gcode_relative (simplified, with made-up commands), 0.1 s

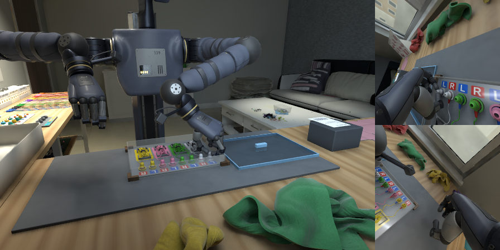R 525 -202 144, 0 0 -100, 97 26 0, 11, tips 18 28 107, 17 66 108, 6 43 74, -10 40 66, -21 39 60. L 525 104 25, -20 21 -96, -73 -68 0, 1, tips 18 -34 107, 19 -56 108, 7 -44 67, -10 -42 59, -21 -41 54. Base. Camera 1110 -147 324, -91 28 -30, 29 96 -2

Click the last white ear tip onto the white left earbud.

T2 G91 G1 X1.2 Y-0.3 Z-0.6 A-2.5 B-2.4 C0.0 S0.0
T2 M100 (thumb) -0.1 -1.8 -0.6
